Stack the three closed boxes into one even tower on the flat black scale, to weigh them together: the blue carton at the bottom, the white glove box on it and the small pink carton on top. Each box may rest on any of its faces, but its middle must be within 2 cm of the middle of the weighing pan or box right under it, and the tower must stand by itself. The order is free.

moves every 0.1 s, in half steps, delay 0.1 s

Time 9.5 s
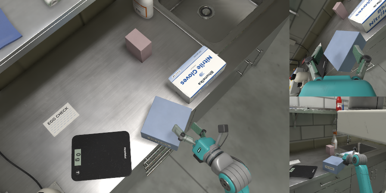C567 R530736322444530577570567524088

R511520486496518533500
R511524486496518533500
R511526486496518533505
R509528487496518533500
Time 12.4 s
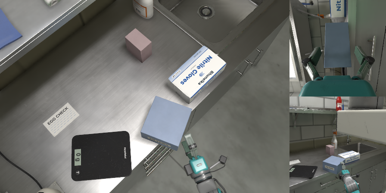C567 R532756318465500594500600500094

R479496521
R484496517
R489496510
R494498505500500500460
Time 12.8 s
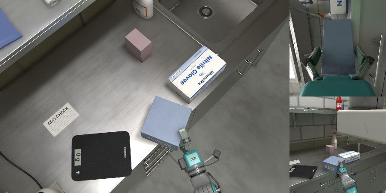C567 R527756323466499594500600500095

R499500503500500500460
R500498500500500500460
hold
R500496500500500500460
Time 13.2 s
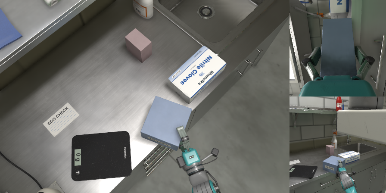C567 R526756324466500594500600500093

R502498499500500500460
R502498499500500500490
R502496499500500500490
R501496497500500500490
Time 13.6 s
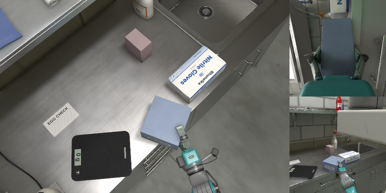C567 R526756324466500594500600500079

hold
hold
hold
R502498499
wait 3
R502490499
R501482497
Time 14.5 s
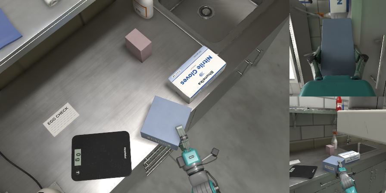C567 R526756324466500594500600500079

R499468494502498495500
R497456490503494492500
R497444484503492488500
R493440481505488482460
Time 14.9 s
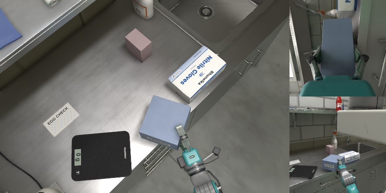C567 R525749322463501593505600501081

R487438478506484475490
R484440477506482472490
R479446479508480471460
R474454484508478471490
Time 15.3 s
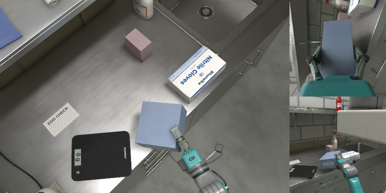C567 R522736317453506588524597506082

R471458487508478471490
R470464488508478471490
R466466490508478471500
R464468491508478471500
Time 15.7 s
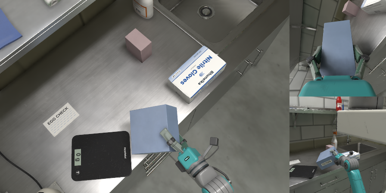C567 R515728315441513580544588518082

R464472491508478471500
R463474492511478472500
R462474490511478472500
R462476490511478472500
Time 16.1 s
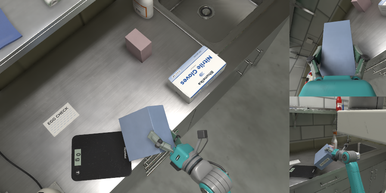C567 R507723313433522570558575532081

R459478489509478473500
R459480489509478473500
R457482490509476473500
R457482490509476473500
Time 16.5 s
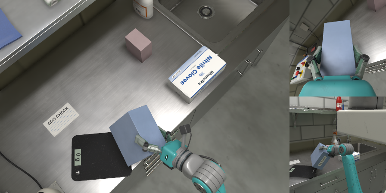C567 R497719311427533560566558548081

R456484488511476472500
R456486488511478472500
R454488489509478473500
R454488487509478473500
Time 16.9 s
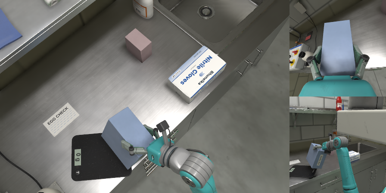C567 R487717309426545550567539563081

R453492485509476473500
R453498485511476472500
R450504484512476474500
R449508483510478475500
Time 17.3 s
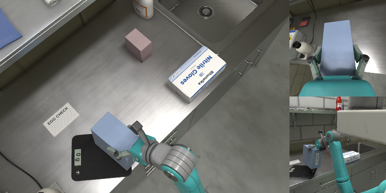C567 R476716307429557541560520577081

R452512483509478478500
R455516484509480482500
R463516487508482485500
R470514488507486488500
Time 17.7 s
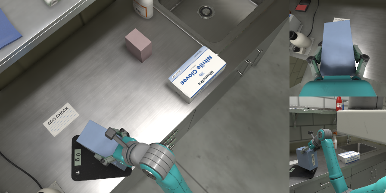C567 R465720304433566534549505587081

R481508494504492494500
R490504494503494496500
hold
R499496498
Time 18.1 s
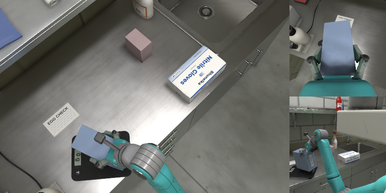C567 R461723302434568532543500590081

hold
R502496499
hold
R504498498500500504500
R504500498498500510500
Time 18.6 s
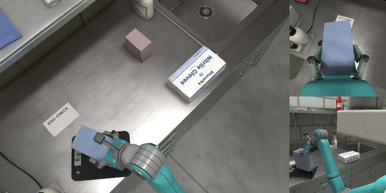C567 R461723302434568532543500590081

R504506498495500513500
R505512496495500518500
R505518497496500515500
R504520498497500512500
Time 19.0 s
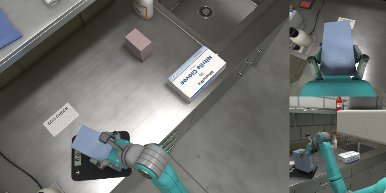C567 R461725302428562530543507590081

R502518499
R504516498
R501508497
R501502497500500500514
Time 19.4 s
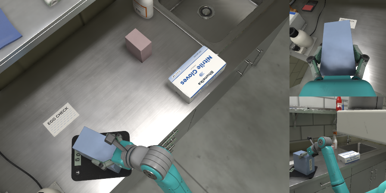C567 R461729302425559529543510590081

R501500497
hold
R502500499
hold
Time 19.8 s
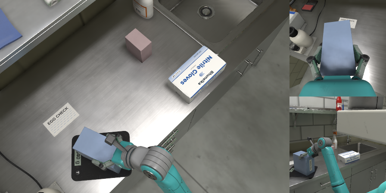C567 R461730302424559529543510590084

hold
hold
hold
R505490497
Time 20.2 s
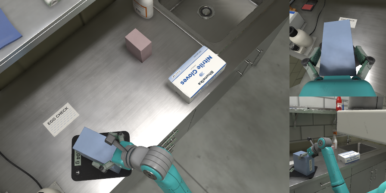C567 R461730302425559529543510590096

R511480495
R519468493
R526458494
R535452503500504500500
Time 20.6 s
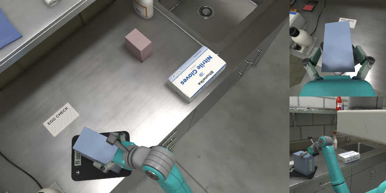C567 R463727301425559529543510590096

R544450516497508499500
R552460534497514499500
R560470549499518498500
R565486564498522496500
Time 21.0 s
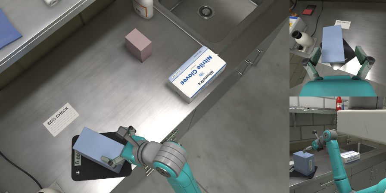C567 R472717305427559533548511587096

R566498577498524496500
R567506583498526496500
R569510582498528496493
R568516580499528494500
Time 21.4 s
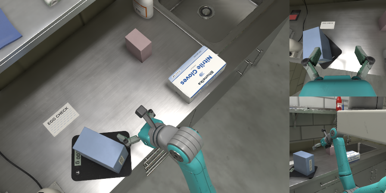C567 R487716321435562544563511577096

R568520580499528494486
R567524578500526496500
R569524578500526496479
R569526578499528494500
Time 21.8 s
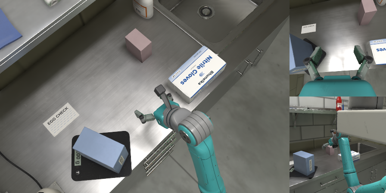C567 R502721339447564555577509563084

R566528577499528494493
R566528577502526495500
R568528576502526495493
R568530576499528494500
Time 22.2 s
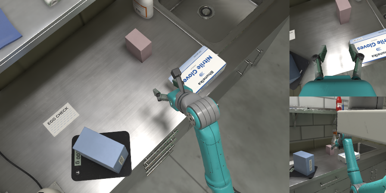C567 R517728357462567564588507546067

R567532574499528494500
R564532571502526495500
R559530567502524495500
R553528559500520496500
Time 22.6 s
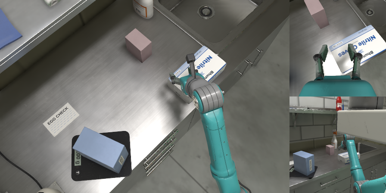C567 R531735373478569569596503528060

R546526549498518496500
R535520536501514497500
R527514527502510499500
R517508516502506499500
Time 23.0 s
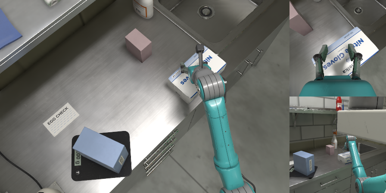C567 R542741385489570571599501515060

R511504508499504498500
R504500503
hold
hold
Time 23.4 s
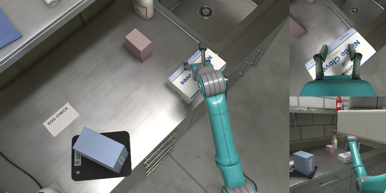C567 R544743388492570571599500511060

R501496497
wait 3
R498496496
hold
hold
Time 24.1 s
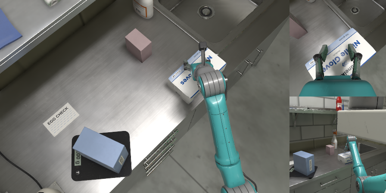C567 R544743388492570571599500511060

hold
R501504497503500501500
R499518498
R499524498
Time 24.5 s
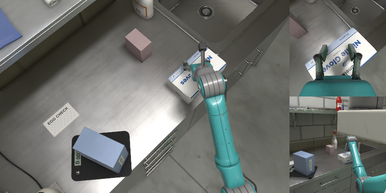C567 R544744388492569572599500511060

R501518497
R501518497
R501520497
R503522496
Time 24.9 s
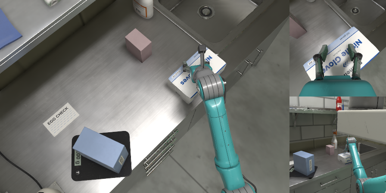C567 R544746388492568573599500511061

R505522493497498499500
R509522487497496499500
R515522477495492498500
R518522473495488498500
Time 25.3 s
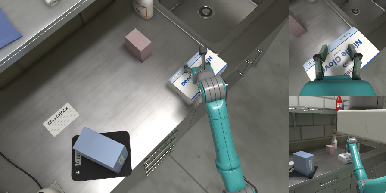C567 R545746386490567573599500513061

R523522469495486498500
R525524465495484498500
R525524465495484498500
R524524466496486497500
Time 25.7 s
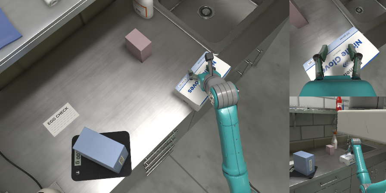C567 R549746379482568571597500524061

R522524472496488497500
R516522479495490498500
R511522486495492498500
R511522490
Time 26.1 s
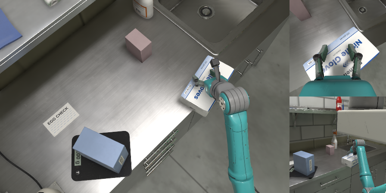C567 R552746374476567570594500533061

hold
hold
R505502496497502499508
R507504492496502500500
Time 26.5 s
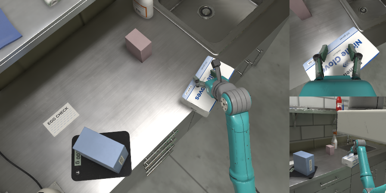C567 R552746374475567570594500534061

R512496488496506506500
R516486483499508512500
R520476481503512519500
R524474477504516527505
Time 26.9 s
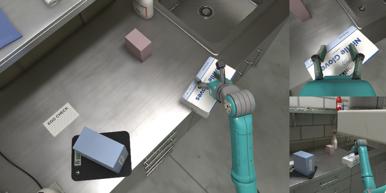C567 R555744371474566571595506530069

R529480473504518531500
R529484473505518533503
R527488473507518532500
R525492474507516532503
